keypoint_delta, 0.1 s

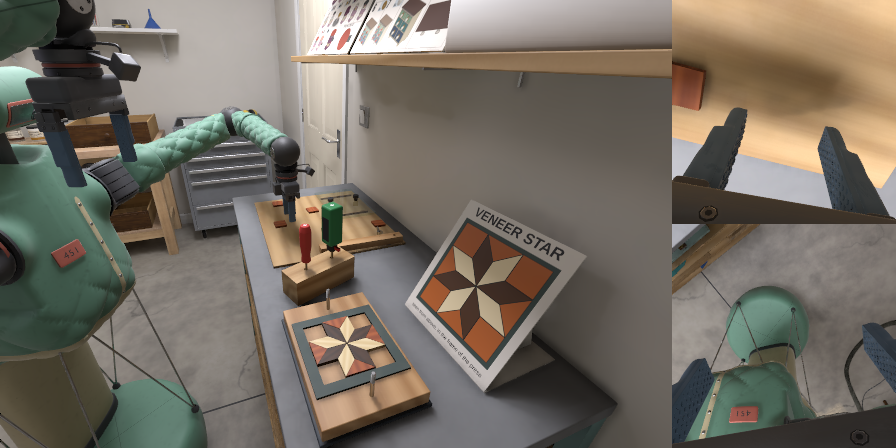R -344 143 471, 0 100 0, -2 0 -100, 110. L -152 459 968, 0 100 -1, 39 -1 -92, 54. Camera 553, 0 45 89, 100 0 0

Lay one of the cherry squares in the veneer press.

R500500501 L514505552501500502500499502
